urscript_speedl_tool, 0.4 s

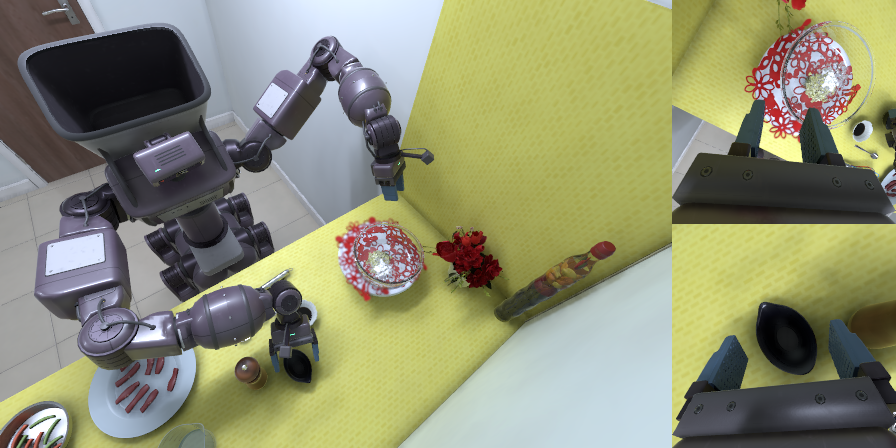R -57 835 155, 17 74 -66, -97 -1 -26, 90. L 198 632 555, 31 89 -32, -48 -15 -87, 41. Camera 893, 4 82 57, 100 -5 0

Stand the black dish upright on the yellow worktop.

speedl(in_tool([0.051, -0.020, -0.217, 0.00, 0.00, 0.00]), a=5) # right
rq_move(10) # right
speedl(in_tool([0.000, 0.001, 0.000, 0.00, 0.00, 0.00]), a=5) # left
rq_move(144) # left
